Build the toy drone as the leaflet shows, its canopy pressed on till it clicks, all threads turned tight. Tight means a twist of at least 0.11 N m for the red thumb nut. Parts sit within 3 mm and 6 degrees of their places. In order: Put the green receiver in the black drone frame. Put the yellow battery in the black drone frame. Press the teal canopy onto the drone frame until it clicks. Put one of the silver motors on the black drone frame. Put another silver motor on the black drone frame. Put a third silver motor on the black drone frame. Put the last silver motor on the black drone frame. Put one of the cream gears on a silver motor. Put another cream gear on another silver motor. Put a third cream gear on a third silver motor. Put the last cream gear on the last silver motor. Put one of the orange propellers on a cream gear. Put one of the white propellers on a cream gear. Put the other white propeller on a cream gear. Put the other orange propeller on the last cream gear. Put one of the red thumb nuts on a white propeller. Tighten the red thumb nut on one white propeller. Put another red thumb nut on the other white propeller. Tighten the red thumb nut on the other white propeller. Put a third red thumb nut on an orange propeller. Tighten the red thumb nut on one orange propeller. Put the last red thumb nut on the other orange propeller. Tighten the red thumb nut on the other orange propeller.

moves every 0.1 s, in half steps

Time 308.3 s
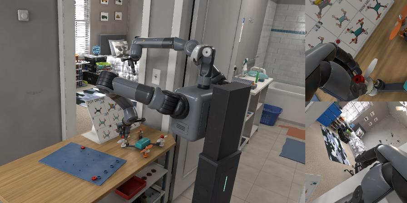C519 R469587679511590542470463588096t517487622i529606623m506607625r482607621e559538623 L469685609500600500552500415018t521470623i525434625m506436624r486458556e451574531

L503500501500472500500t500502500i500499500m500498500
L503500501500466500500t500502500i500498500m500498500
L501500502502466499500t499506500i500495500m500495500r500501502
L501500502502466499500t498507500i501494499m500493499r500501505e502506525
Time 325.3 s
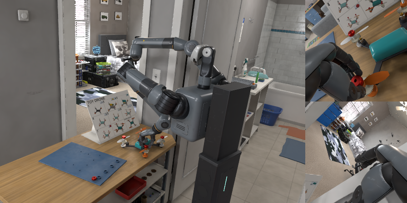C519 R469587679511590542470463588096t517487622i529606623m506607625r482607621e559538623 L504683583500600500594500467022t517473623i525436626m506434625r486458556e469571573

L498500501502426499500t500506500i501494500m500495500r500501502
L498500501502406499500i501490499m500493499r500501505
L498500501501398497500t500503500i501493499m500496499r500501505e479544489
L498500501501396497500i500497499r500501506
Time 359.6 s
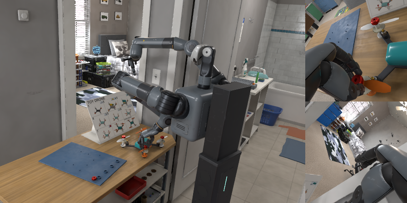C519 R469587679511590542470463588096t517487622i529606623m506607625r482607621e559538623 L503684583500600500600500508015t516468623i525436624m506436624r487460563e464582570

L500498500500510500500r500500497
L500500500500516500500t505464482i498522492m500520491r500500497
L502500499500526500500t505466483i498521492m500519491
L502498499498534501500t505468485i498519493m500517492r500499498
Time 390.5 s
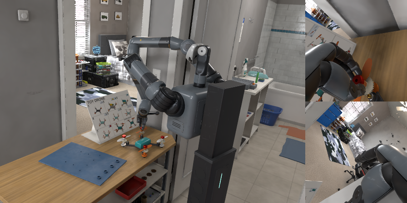C519 R464587685511590542470463588096t517487622i529606623m506607625r482607621e554538628 L496684647500600500521500402017t517469623i525435625m506435624r486458556e476560584

L501498502500482500500t500501500i500499500m500499500
L500498500502468499500t500501500i500498500m500498500
L500500500502456499500t500501499i500498499m500498499
L500500500501446497500t501502500i500497500m500497500e518510517
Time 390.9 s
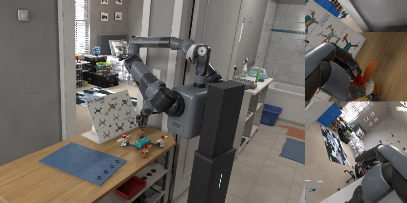C519 R464587685511590542470463588096t517487622i529606623m506607625r482607621e554538628 L496684647500600500546500411022t517472623i525433624m506433624r486458556e477561586

L501500502501426497500t500506500i500495500m500496500r500501504
L501500502502406499500t500507500m500496500r500502506
L501500502502398499500t500504500m500497500r500503507
L500500500501396497500t500502500r500501506
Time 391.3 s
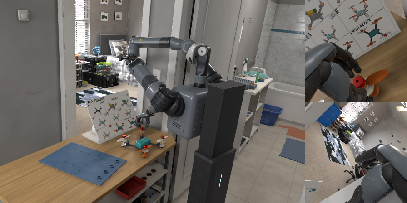C519 R465587685511590542470463588096t517487622i529606623m506607625r482607621e554538628 L495684647500600501593500463032t517478623i526429625m506429624r487460563e482567592

L500502500501394497500r500500504
L500502500502394499500r500499503
L500500500502396499500
L498500501501396497500r500500501e515554516
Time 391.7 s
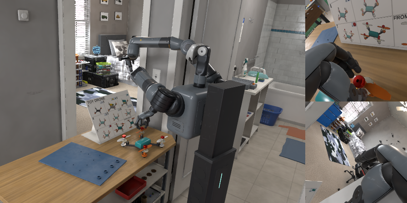C519 R464587685511590542470463588096t517487622i529606623m506607625r482607621e554538628 L495684647500600500591500542033t517478623i526428625m506429624r487460566e485580597

L497502499501396497500
L499502498503396498500
L500500500503396498500
L497500499501398497500
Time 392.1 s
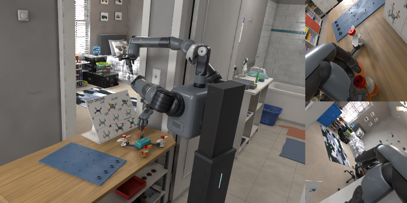C519 R464587685511590542470463588096t517487622i529606623m506607625r482607621e554538628 L495683648500600500533500595033t517478623i526428625m506429624r487460567e486592599

L497502499502396496500
L499502498503396498500
L499500498502396499500
L499502498503396498500
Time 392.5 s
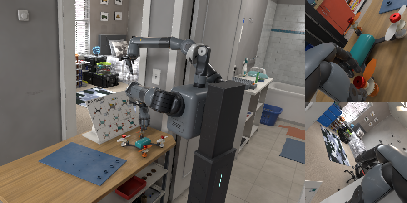C519 R464587685511590542470463588096t517487622i529606623m506607625r482607621e554538628 L495683648500600500455500589033t517478623i526428625m506429624r487460567e480601595

L499502498503396498500
L499500498503396498500
L500500500503396498500e424486432
L502500499505396497500
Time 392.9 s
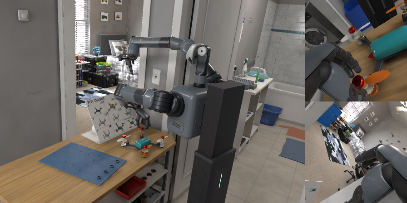C519 R464587685511590542470463588096t517487622i529606623m506607625r482607621e554538628 L495684647499600499404500529033t517478623i526428625m506429624r487460567e465602583

L503500498506396498500
L503498498506398498500
L502496499505418497500
L502496499503442498500
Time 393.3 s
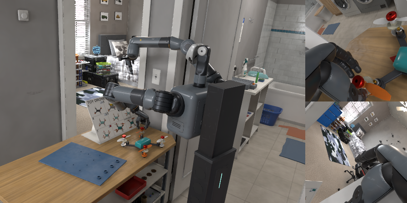C519 R464587684511590542470463588096t517487622i529606623m506607625r482607621e554538628 L496683647500600499406500467033t517478623i526428625m506429624r487460567e453597568

L503498501502470499500
hold
hold
L502500499
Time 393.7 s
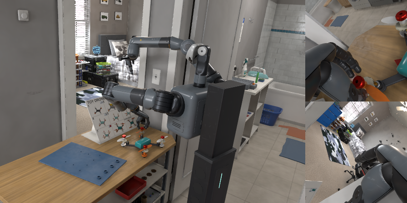C519 R464587685511590542470463588096t517487622i529606623m506607625r482607621e554538628 L496683647500600500411500454033t517478623i526428625m506429624r487460567e451596565

Lt500498500i500503500m500502500
Lt500495500i500505500m500504500
L500502500i500505500m500504500
Lt500496500i500505500m500504500
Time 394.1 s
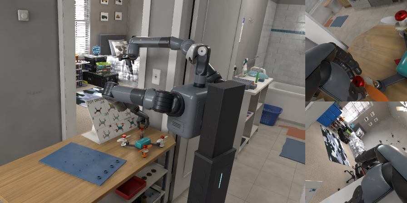C519 R464587685511590542470463588096t517487622i529606623m506607625r482607621e554538628 L496683647500600500411500455025t517474623i525433625m506432624r487460567e451596565

L500500500500502500500t500496500i500504500m500504500
Li500503500m500504500
L503500501501502502500t500501500i500501500m500501500
Lt501488497i499506498m500504498r500500499
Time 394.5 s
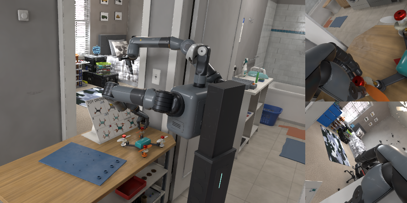C519 R464587685511590542470463588096t517487622i529606623m506607625r482607621e554538628 L496683647500600500410500456021t517473624i525436625m506436624r487460567e451596565

L500500500500506500500t502476492i499512496m500510496r500500497
L500500500499524498500t503470489i499514495m500512495
L500500500498548501500t502476491i499512496m500510496r500500497
L498500501498576504500i499514496m500512496r500500497
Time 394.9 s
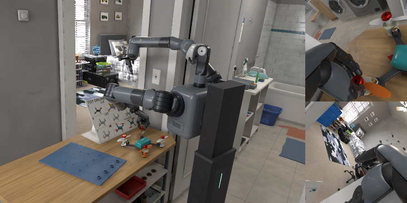C519 R464587684511590542470463588096t517487622i529606623m506607625r482607621e554538628 L496684647500600500402500481016t518469623i525437624m506436624r487460563e453598568

L498500501497596502500t502478492m500511496r500500497
L498500501497606502500t501480493i499512496m500510496r500500497
L498500501498608504500t501483495i499510497m500508497r500500497
L501500502498608504500t501486496i499508498m500506498
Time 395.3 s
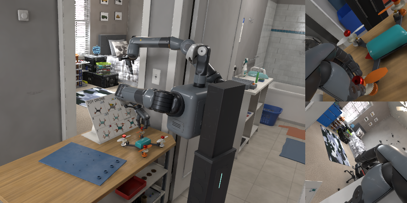C519 R464587685511590542470463588096t517487622i529606623m506607625r482607621e554538628 L495684647501600501418500557016t517470623i525438625m506437624r487460559e466602584

L501500502498610504500t500489497i499507498m500505498r500499498
L501498502498610504500t500490497i500506498m500504498r500499498
L501498502496610505500t500492498i500505498m500503499
L500500500497608507500r500499499
